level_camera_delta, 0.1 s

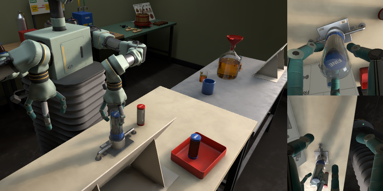R -335 483 685, 0 100 0, -37 0 93, 99, tips 0 -58 147, 50 29 146, -50 29 147. L -107 573 811, 0 100 0, 45 0 89, 57, tips 0 37 147, 31 -18 146, -32 -18 147. Base. Camera 724, 1 49 87, 100 -2 0

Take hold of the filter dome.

R500500500500500500501t500500500i501500501m500501501 L500500501500505500492t500494500i496502500m504502500 B500500500
